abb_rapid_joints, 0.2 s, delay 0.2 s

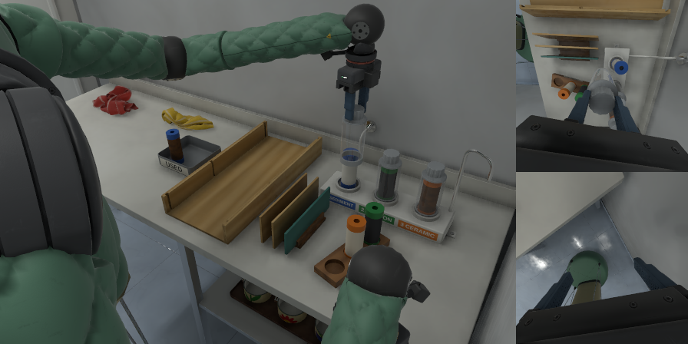R joints -10 27 -8 133 28 -115 27, 455 -295 131, 0 0 -100, 0 -100 0, 110. L joints 63 30 -63 95 -113 104 154, 817 99 325, 0 0 -100, 99 14 0, 41. Torso joints 943. Base. Camera 113 -533 804, 44 69 -58, 82 -57 -6
T_ROB_R: MoveAbsJ [-10.0,27.5,-8.2,132.9,27.8,-114.7,26.6], vmax, fine, tool0;
T_ROB_R: g_MoveTo 110.0;
T_ROB_L: MoveAbsJ [62.6,30.3,-62.6,94.9,-113.2,103.6,153.9], vmax, fine, tool0;
T_ROB_L: g_MoveTo 40.6;
Set_torso [943.4];
Set_base [0.0,0.0,0.0];

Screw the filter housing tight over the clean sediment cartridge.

T_ROB_R: MoveAbsJ [-10.0,27.5,-8.2,133.0,27.8,-114.7,26.6], vmax, fine, tool0;
T_ROB_L: MoveAbsJ [63.3,31.3,-61.4,88.8,-113.8,101.9,152.8], vmax, fine, tool0;
T_ROB_L: g_MoveTo 30.7;
